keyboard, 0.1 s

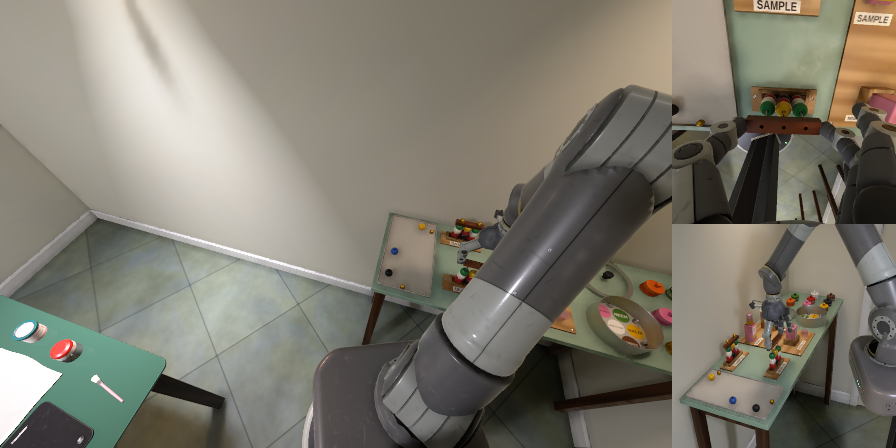R 462 742 436, 1 100 -1, 95 -1 -30, 94, tips 0 -60 176, 30 95 176, 0 57 178, -30 95 176. Base. Camera 894, 0 78 63, 100 0 0

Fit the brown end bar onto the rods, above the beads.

> f2 x15
